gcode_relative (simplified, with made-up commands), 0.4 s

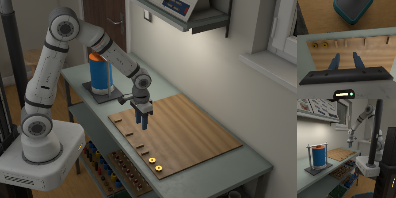R 420 214 135, 0 1 -100, -71 71 1, 42. Base. Camera 764 -1030 1099, -20 81 -54, 97 25 0

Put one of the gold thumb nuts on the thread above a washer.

G91 G1 X49.6 Y-64.8 Z-41.8
